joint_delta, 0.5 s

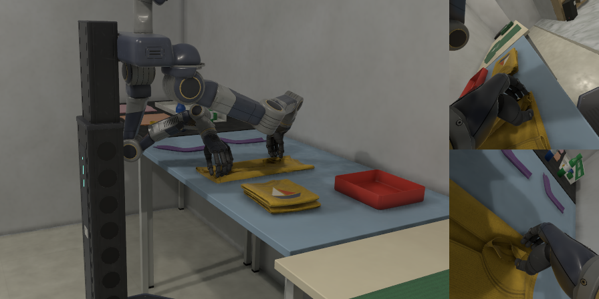R joints 1 70 -68 42 83 -71 -59, 588 44 40, 7 -15 -99, -2 99 -16, 36, tips 15 21 124, 21 73 125, 4 72 125, -13 73 121, -27 75 109. L joints -89 -6 57 119 41 -83 -46, 274 -45 29, 1 -17 -99, -6 98 -17, 37, tips 15 -21 124, 21 -72 125, 4 -72 125, -12 -73 121, -27 -75 109. Torso joints 546. Base. Camera -499 -1603 564, 45 86 -25, 89 -46 2

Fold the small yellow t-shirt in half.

R524512518529511470516499t500499500i500500500m500500500r500500500l499499501 L512516518517468427491500t500500500i500500500m500500500r500500500l500500500 B500500500
